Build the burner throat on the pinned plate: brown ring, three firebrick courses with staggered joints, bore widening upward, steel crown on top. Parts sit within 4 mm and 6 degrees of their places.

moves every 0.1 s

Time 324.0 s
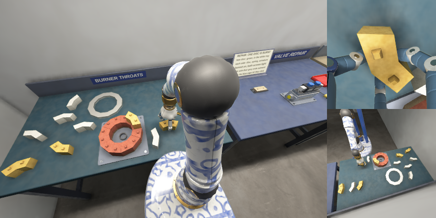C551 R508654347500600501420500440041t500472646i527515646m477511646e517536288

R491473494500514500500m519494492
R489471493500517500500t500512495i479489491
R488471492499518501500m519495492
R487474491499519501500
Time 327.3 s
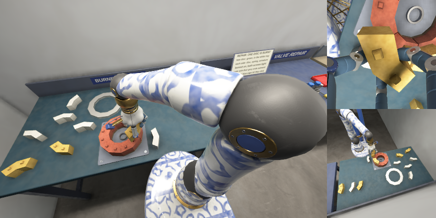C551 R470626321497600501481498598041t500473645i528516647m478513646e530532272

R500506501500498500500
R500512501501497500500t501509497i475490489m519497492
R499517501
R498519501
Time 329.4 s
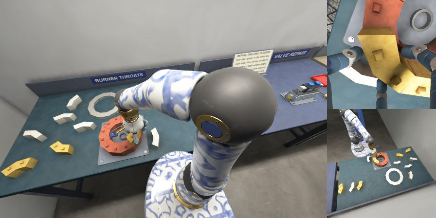C551 R468641322497600502478497598063t500461646i535520647m466520647e522533277

R500488500
R500481500
R500477500
R501477501
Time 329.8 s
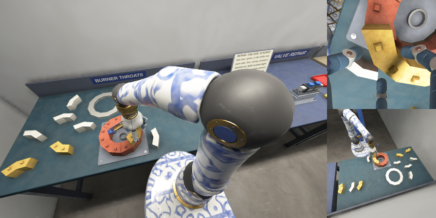C551 R468633322497600502478497598063t500461646i535520647m466520647e526533275

R503481503
R509488510499501500500
R517494519499503500500
R526499528500505499500
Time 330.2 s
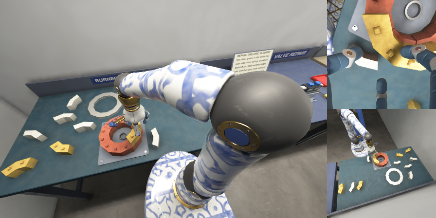C551 R472628326496600501480498598063t500461646i535520647m466520647e528532274

R532502535500506499500
R535505538500507499500
R537506540500507500500
R536506539500507500500
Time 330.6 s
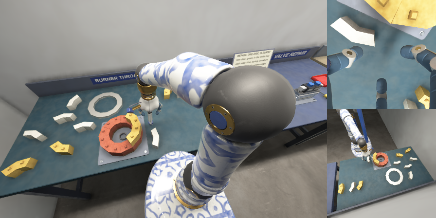C551 R486629342497600501490499599063t500461646i535520647m466520647e526533278

R536507539500507499500
R536508540500507499500e484504521
R537508540501507499500e482506523
R536507539501507499500e484508526
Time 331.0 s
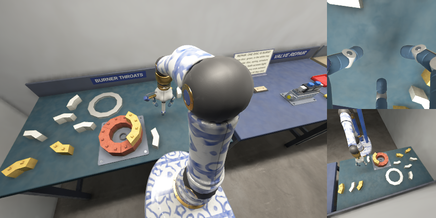C551 R502633359497600500500500600063t500461646i535520647m466520647e520535287

R536508539501507499500
R537508540501507499500
R536508540500507499500
R535508539500507499500
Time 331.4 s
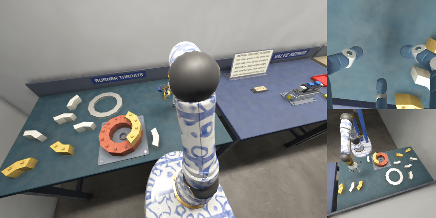C551 R518636377498600500511500599063t500461646i535520647m466520647e515541302

R535509539501507499500
R536508539501507499500
R536508540501507499500
R535508540501506500500
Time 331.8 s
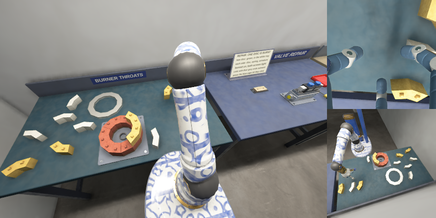C551 R531639392499600500520501598063t500461646i535520647m466520647e516550319

R536508539501507500500
R536508539500507499500
R535508539500507499500
R533508538501506499500
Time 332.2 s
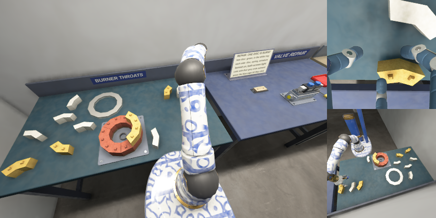C551 R547643409500600499530501595063t500461646i535520647m466520647e524564336

R530507534501506500500
R521505525501505500500
R513505516
R505503507
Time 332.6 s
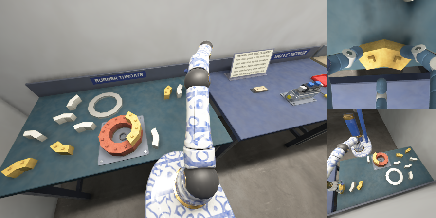C551 R559646422500600499537501593063t500461646i535520647m466520647e534578345

hold
hold
hold
R500499500
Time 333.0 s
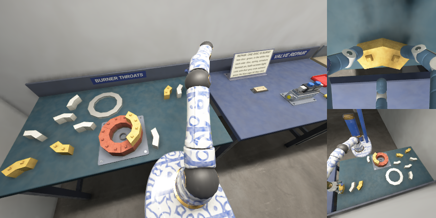C551 R559647422500600500537501593063t500461646i535520647m466520647e534579345

hold
R500499500
R500499501
hold
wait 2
